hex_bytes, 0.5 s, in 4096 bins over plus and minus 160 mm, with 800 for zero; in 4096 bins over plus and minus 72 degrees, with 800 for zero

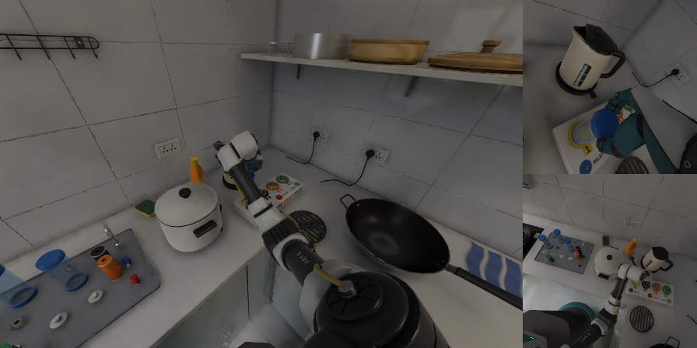R -43 460 634, -2 100 0, 20 1 98, 50, tips 14 14 124, 24 79 126, 7 79 125, -10 42 56, -22 42 51. Base. Head -45 34. Camera 1465, 1 58 81, 100 -2 0

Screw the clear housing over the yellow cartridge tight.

7F97FB80E7FE7FEC9FA138108007FF80080080080080080080380F7F8800800800800800800800800
